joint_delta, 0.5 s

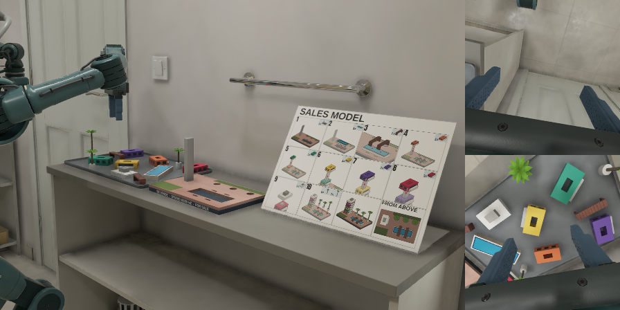R joints 111 23 -94 79 -72 98 -104, 504 -96 987, 0 0 -100, 34 94 0, 74. L joints -15 125 35 126 -54 82 -131, 324 262 985, 0 0 -100, 0 100 0, 110. Torso joints 271. Base. Camera -482 -1540 1216, 72 66 -21, 68 -74 2

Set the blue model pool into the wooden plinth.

R515586450528508477850492 L499500499501499499501500 T501 B500500500
